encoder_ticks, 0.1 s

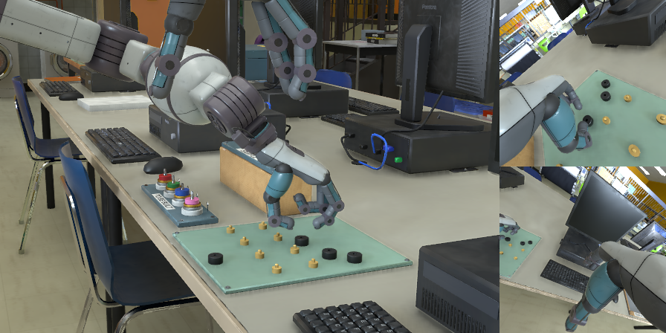R joints 83 90 -39 129 75 -72 41, 585 -420 342, 0 0 -100, 100 0 0, 119, tips 21 -14 152, 30 130 154, 6 130 155. L joints 99 31 -90 98 34 -67 73, 793 1 28, 3 0 -100, -99 10 -3, 17, tips 24 -32 133, 26 -85 135, 9 -55 93. Torso joints 405. Base. Camera 459 -1159 428, 19 95 -23, 98 -20 1
2989,3071,1602,3514,2901,1226,2517,119,21,-14,152,30,130,154,6,130,155,3175,2398,1027,3162,2431,1281,2875,17,24,-32,133,26,-85,135,9,-55,93,405,0,0,2048

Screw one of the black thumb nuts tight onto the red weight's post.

2989,3071,1602,3514,2901,1226,2517,119,21,-14,152,30,130,154,6,130,155,3171,2399,1027,3162,2426,1283,2876,18,24,-32,133,26,-85,135,9,-55,93,405,0,0,2048
